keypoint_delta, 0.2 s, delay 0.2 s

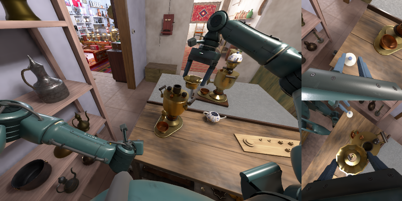R 197 207 427, -22 97 -14, -54 0 84, 90. L -86 478 270, 0 75 66, 100 0 0, 36. Base. Head -14 38. Camera 556, 0 62 79, 100 0 0

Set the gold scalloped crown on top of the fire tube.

R460506532498500508508501491 L500500500
